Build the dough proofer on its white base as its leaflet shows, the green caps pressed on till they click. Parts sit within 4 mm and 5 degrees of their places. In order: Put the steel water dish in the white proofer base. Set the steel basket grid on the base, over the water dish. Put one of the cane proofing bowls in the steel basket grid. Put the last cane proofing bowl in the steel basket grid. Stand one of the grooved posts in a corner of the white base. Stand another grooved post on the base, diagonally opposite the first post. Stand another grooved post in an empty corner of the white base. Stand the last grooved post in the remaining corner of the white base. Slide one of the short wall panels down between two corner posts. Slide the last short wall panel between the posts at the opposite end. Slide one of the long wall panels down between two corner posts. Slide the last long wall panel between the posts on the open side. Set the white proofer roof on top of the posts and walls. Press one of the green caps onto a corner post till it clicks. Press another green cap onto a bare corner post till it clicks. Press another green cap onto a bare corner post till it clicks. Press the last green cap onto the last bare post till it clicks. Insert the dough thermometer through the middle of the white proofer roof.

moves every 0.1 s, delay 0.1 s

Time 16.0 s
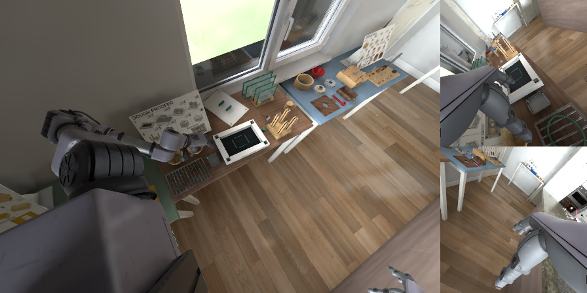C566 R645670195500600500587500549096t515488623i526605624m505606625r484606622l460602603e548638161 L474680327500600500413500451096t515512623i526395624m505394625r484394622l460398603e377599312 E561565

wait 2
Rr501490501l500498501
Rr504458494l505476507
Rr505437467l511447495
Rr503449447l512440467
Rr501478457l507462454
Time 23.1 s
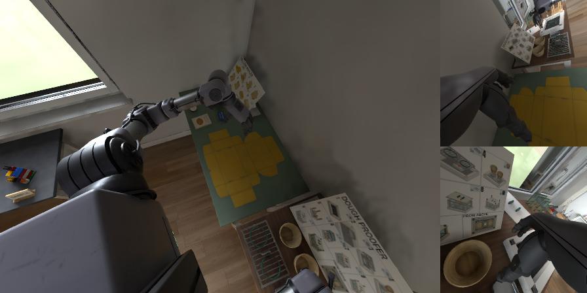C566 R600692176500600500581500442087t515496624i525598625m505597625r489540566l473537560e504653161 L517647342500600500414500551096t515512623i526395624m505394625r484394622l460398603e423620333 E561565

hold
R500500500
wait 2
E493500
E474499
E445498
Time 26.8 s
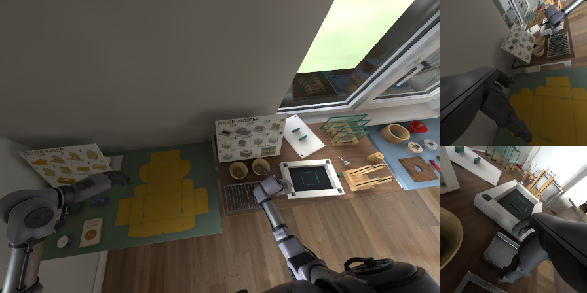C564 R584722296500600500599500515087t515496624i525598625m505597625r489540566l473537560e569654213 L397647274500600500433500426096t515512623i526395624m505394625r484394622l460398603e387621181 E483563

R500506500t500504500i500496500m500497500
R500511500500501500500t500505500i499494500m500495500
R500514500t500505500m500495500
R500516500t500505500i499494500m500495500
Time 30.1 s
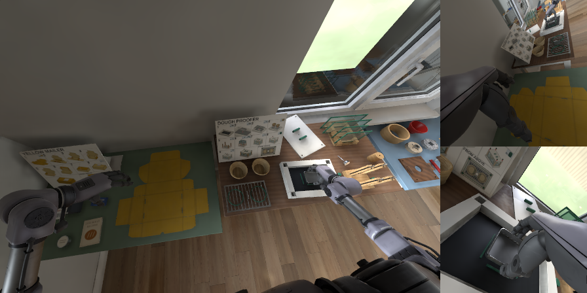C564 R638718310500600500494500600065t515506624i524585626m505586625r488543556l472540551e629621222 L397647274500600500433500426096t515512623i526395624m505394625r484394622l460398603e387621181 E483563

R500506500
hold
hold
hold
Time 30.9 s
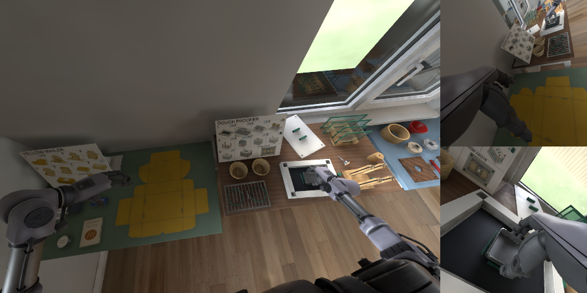C564 R639722310498600500493500600065t515506624i524585626m505586625r488543556l472540551e626624224 L397647274500600500433500426096t515512623i526395624m505394625r484394622l460398603e387621181 E483563

R500506500
hold
hold
hold
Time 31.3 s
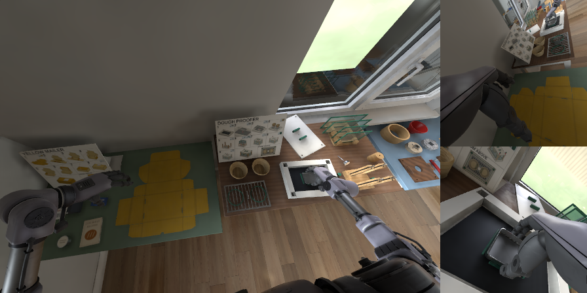C564 R638724311497600500493500600065t515506624i524585626m505585625r488543556l472540551e625626225 L397647274500600500433500426096t515512623i526395624m505394625r484394622l460398603e387621181 E483563

hold
Rt501512500i500494500m500494500
R500499500t500499500i500499500m500499500
Ri500501500m500501500
hold
R500499500t500501500i500501500m500501500
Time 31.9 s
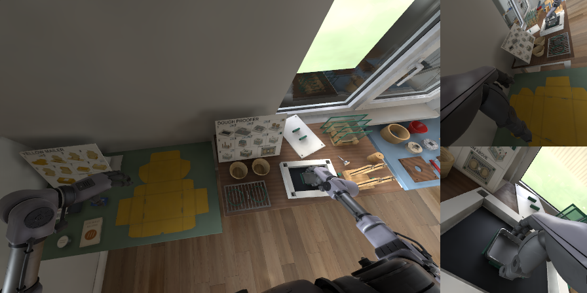C564 R638724311498600500493500600068t515503624i524587626m505587625r488543556l472540551e625625225 L397647274500600500433500426096t515512623i526395624m505394625r484394622l460398603e387621181 E483563

R500497500t500499500i500501500m500501500
R500490500t500496500i501506500m500505500
R500484500t500492500i501509500m500509500r500498505l500499504
R501482500t500494500i501507500m500507500r500499505l500499505
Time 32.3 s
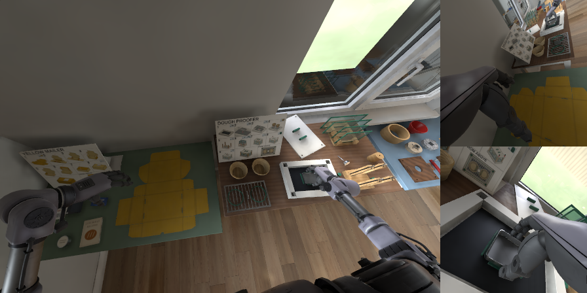C564 R638721311498600500493500600075t515501624i524591626m505590625r488543556l472540551e626624224 L397647274500600500433500426096t515512623i526395624m505394625r484394622l460398603e387621181 E483563

R500483500t500498500r500500506l500499505
R499489500r500499506l500499504
Rl500499504
Rr500499503
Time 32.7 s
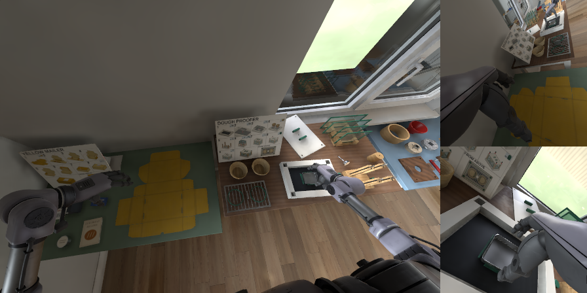C564 R638716311498600500493500600084t515497624i525596626m505596625r489541564l473538557e631619223 L397647274500600500433500426096t515512623i526395624m505394625r484394622l460398603e387621181 E483563

hold
R499498501500499500500t500502500i500499500m500498500r500500501
R493488503500496500500t500505500i500496500m500495500
R484480505501492500500t500508500i499492500m500492500
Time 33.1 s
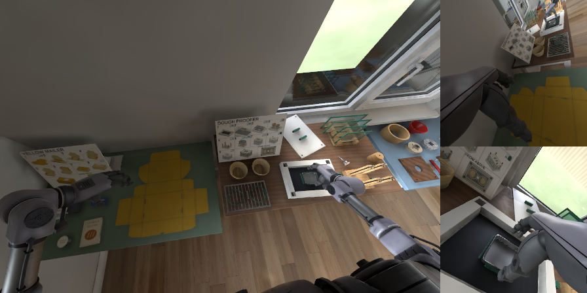C564 R638715311497600500492500600082t515498624i525595626m505595625r489540566l473538559e631618223 L397647274500600500433500426096t515512623i526395624m505394625r484394622l460398603e387621181 E483563

R465482510501484500500t500510500i499490500m500490500
R447491513501477501500t500511500i499490500m500489500
R436495513501472501500t500511500i499490500m500489500
R436496508501471501500t500511500i499489500m500489500
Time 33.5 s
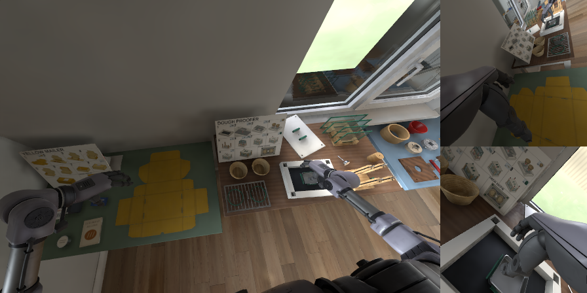C563 R622709315497600501467498595057t515510624i524583626m505582625r489540566l473538559e633615224 L397647274500600500433500426096t515512623i526395624m505394625r484394622l460398603e387621181 E483563

R435495502501469501500t500510500i499489500m500489500
R435495498501469502500t500509500i499489500m500489500
R435495492501469502500t500509500i499494500m500495500
R436495487501469501500t500503500i500495500m500496500
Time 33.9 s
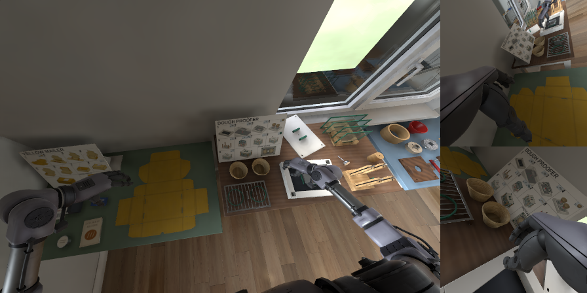C564 R595707315496600501431496572032t515522625i522569626m505568625r489540566l473538559e627623227 L397647274500600500432500426096t515512623i526395624m505394625r484394622l460398603e387621181 E483563

R437496481501469501500t500504500
R438496477501470502500t500503499i500496499m500497499
R440496472500470502500t501510497i500494498m500495498r500500498l500500499
R442496468500471501500t500501500i500500499m500501500r500500499l500500501
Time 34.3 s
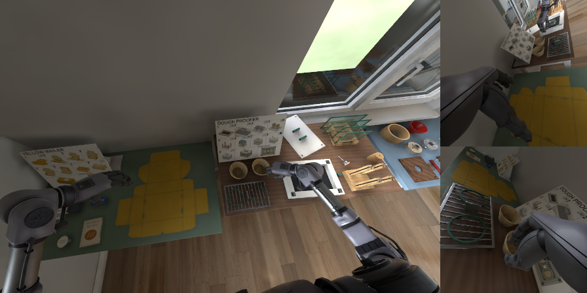C564 R570705307494600502407494536022t515528624i522565625m505565625r489540566l473538559e617634226 L397647274500600500432500426096t515512623i526395624m505394625r484394622l460398603e387621181 E483563

R446496464500472501500i500502501m500502501r500500501l500500501
R447496461500473502500r500500501
R452499460500475502500
R458502462500478501500
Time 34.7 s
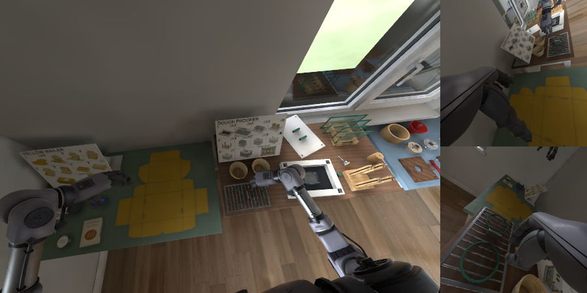C564 R548704292492600500400492498023t515528624i522566626m505566625r489540566l473538560e600645220 L397647274500600500433500426096t515512623i526395624m505394625r484394622l460398603e387621181 E483563

R472512473499485500500
R486521487499492500500
R496518496
hold
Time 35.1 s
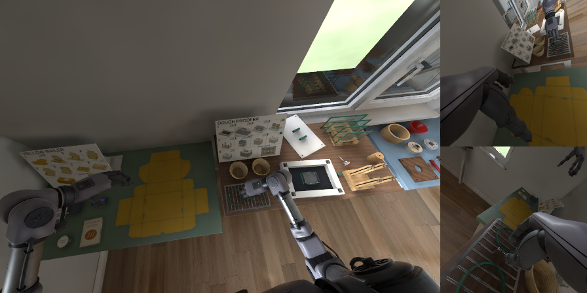C564 R538709283492600499403492479023t515528624i522566626m505566625r489540566l473538560e584651215 L397647274500600500433500426096t515512623i526395624m505394625r484394622l460398603e387621181 E483563

hold
hold
R500508500t500504500i500495500m500496500
R501516500t500506500i499494500m500495500
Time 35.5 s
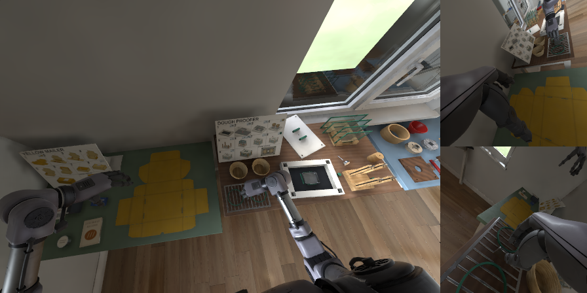C564 R538710283492600499403492479023t515528624i522566626m505566625r489540566l473538560e582651215 L397647274500600500433500426096t515512623i526395624m505394625r484394622l460398603e387621181 E483563

R500519500i499493500m500495500
R500516500t500505500i499493500m500494500
R500511500t500504500i499493500m500495500
R500507500t500504500i499493499m500494500
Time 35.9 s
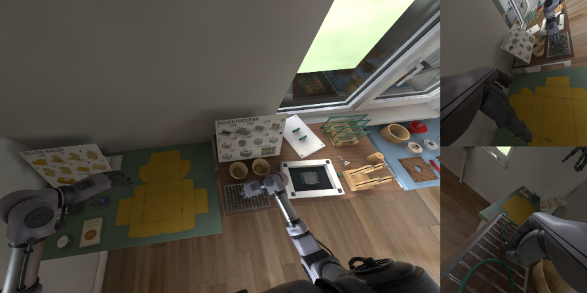C564 R538717283492600498403492479008t515535624i521557626m505559626r489540566l473538560e580652216 L397647274500600500433500426096t515512623i526395624m505394625r484394622l460398603e387621181 E483563

Rt500504500i500497499m500494500
Rt500501500m500494500
Rt501509497i499493498m500496498l500500499
Rt503526488i499483493m500489492r500500497l500500498
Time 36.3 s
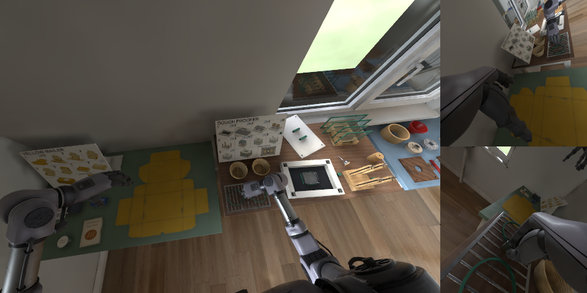C564 R538718283492600498403492479003t515536625i521555626m505554627r489540566l473538560e580652216 L397647274500600500433500426096t515512623i526395624m505394625r484394622l460398603e387621181 E483563

R501498500t506540477i498476488m500482487l500500497
R501483500t507542473i498474486m500480486r500500497
R502466501500502500500t507542474i498474487r500500497l500500498
R511452504500509500500m500480487l500500498
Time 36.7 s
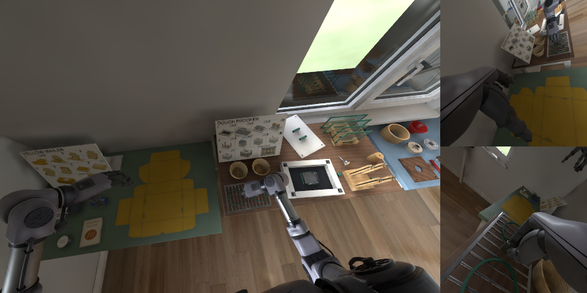C564 R538714283492600498402492479000t514539624i521554626m505553625r489540563l473538557e581652216 L397647274500600500432500426096t515512623i526395624m505394625r484394622l460398603e387621181 E483563

R521448506500518500500i498473486r500500497l500500498
R531463508500527500500r500500497l500500498
R535485509500533501500
R539497510500536501500r500501497l500501498
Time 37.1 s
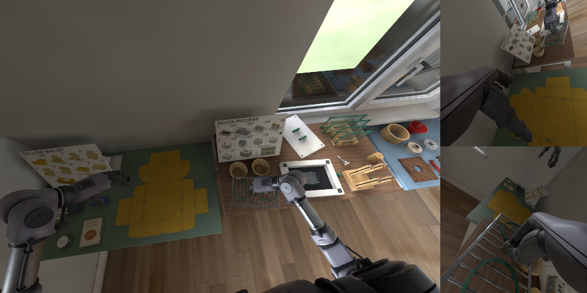C563 R547697285493600501401493508000t514539624i521554626m505553625r489540559l473538555e600644212 L397647274500600500433500426096t515512623i526395624m505394625r484394622l460398603e387621181 E483563

R541499510500537500500
R541500511500538500500
R541500511501538500500r500501499l500501498
R542500511501538500500
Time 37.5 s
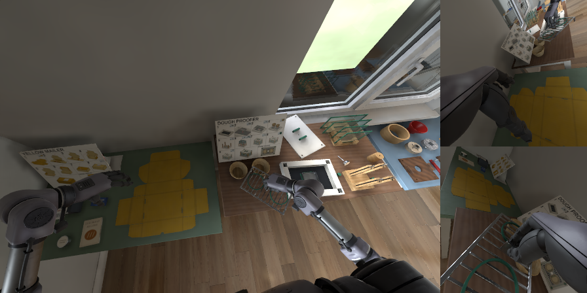C564 R564697290493600503419492558000t514539624i521554626m505553625r488541557l473539553e619630206 L397647274500600500433500426096t515512623i526395624m505394625r484394622l460398603e387621181 E483563

R541500511501537499500
R541500511501537499500
R540500511502537499500
R541500511501537499500
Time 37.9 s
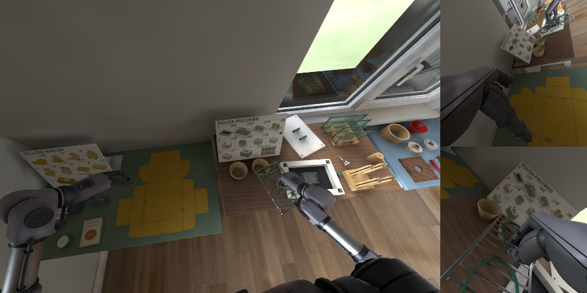C564 R580697294495600506458492590000t514539624i521554626m505553625r488542556l472540551e624623200 L397647274500600500433500426096t515512623i526395624m505394625r484394622l460398603e387621181 E483563

R541501511501538499500
R541501512501538498500
R541501512501538498500
R542500512500538498500
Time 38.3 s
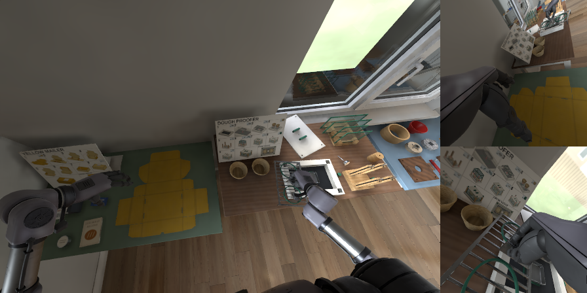C564 R597697299500600508510492599000t514539624i521554626m505553625r488542556l472540551e624622200 L397647274500600500433500426096t515512623i526395624m505394625r484394622l460398603e387621181 E483563

R542500512500538499500
R542499512500538499500
R541500511500537498500
R542500511500537498500
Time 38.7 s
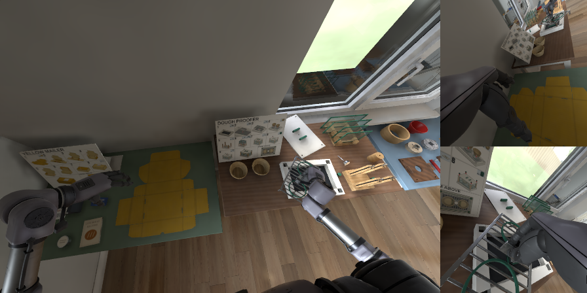C564 R613697304503600507559492581000t514539624i521554626m505553625r488542556l472540551e623625205 L397647274500600500433500426096t515512623i526395624m505394625r484394622l460398603e387621181 E483563

R542500512500537499500
R542499512499537499500
R540500511499536498500t509541474r500501500
R534509509499531498500
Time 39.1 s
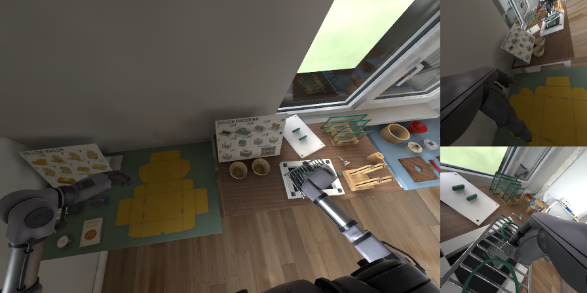C564 R630697309506600504591493540000t514539624i521554626m505553625r488542556l472540551e621629216 L397647274500600500433500426096t515512623i526395624m505394625r484394622l460398603e387621181 E483563

R524518506499522499500
R513520502499513500500
R505514500
R501507500499501499500
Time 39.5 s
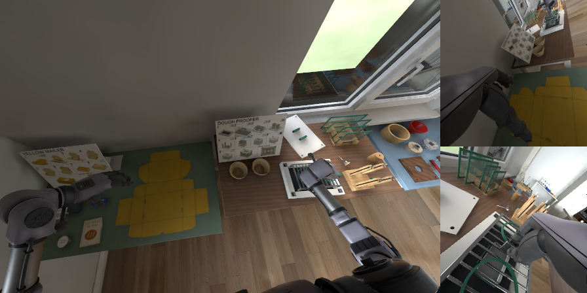C564 R639703311507600502599493514000t515539624i521554626m505553625r488543556l472540551e615635226 L397647274500600500433500426096t515512623i526395624m505394625r484394622l460398603e387621181 E483563

hold
hold
hold
hold
hold
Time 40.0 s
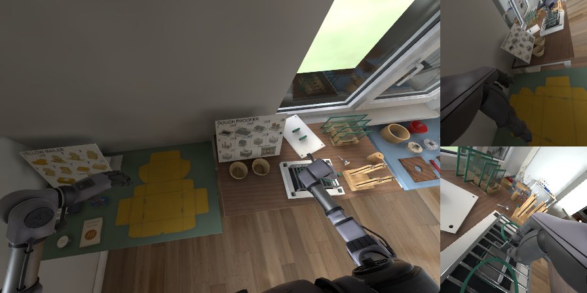C564 R639704311508600501599492514000t515539624i521554626m505553625r488543556l472540551e613637227 L397647274500600500433500426096t515512623i526395624m505394625r484394622l460398603e387621181 E483563

R501505500502501497500
R501511499504502496500
R499518499503501497500
R500520500
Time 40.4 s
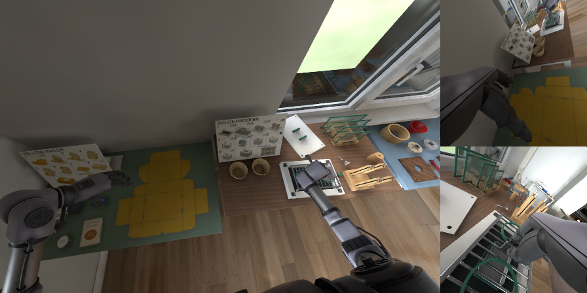C564 R639707311512599504599488512000t515539624i521554626m505553625r488543556l472540551e610639227 L397647274500600500433500426096t515512623i526395624m505394625r484394622l460398603e387621181 E483563

R500518500
R500513500
R501507500
R500502500
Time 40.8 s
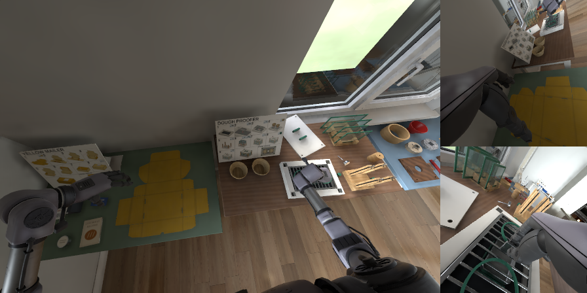C564 R639715311512599504598487512000t515539624i521554626m505553625r488543556l472540551e605642228 L397647274500600500433500426096t515512623i526395624m505394625r484394622l460398603e387621181 E483563

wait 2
Rt504523490i499485494m500490495
R500500500t500499500i500499500m500499500
Ri500501500m500501500
R500500500
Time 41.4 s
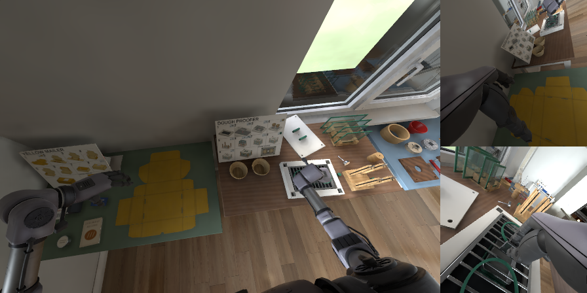C564 R639714311512599504598487513001t515538624i521555626m505554625r488543556l472540551e605642228 L397647274500600500433500426096t515512623i526395624m505394625r484394622l460398603e387621181 E483563

Rt500500499i500501499m500501499
R500496500
R500483500t500496499i500504499m500504499
R498469501500498500500t500492501i501510499m500509500r500498504l500499504
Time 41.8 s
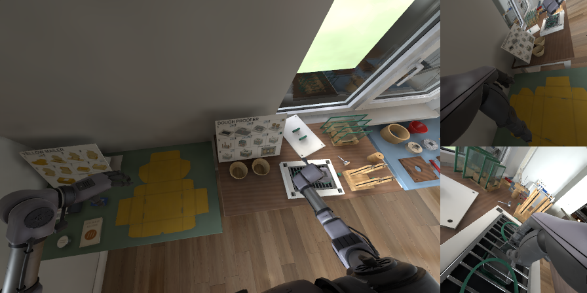C564 R639714311512599504598487512005t515537623i521557626m505556625r488543556l472540551e605642228 L397647274500600500433500426096t515512623i526395624m505394625r484394622l460398603e387621181 E483563

R486469504498488502500t500491501i501511499m500510500r500497506
R472477507496477503500t500495501i501506500m500506501r500497507l500499505
R461489509495469504500r500499506l500499504
R457497511494465504500l500499504
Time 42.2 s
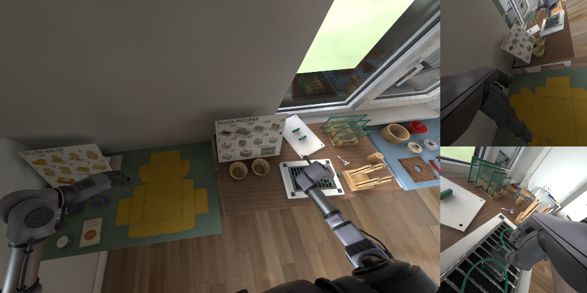C564 R633703312510599504595490528023t515528624i522567625m505566625r489540562l473539555e612638223 L397647274500600500433500426096t515512623i526395624m505394625r484394622l460398603e387621181 E483563

R456503511493464504500i500499500
R455504512493463504500r500500501
R455503512493463504500
R455503512493463504500
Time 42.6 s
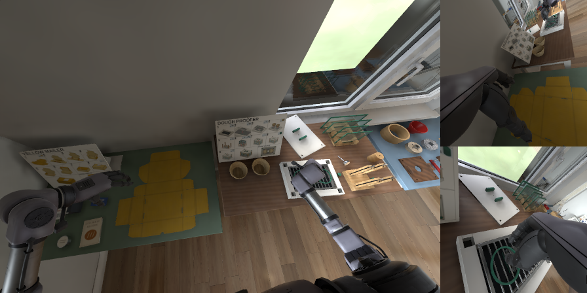C564 R615703317504600497569499572023t514528624i522566625m505566625r489540565l473538559e610639220 L397647274500600500433500426096t515512623i526395624m505394625r484394622l460398603e387621181 E483563

R454503513493463503500
R454503513493463502500
R453503513492463502500
R454503512492464501500
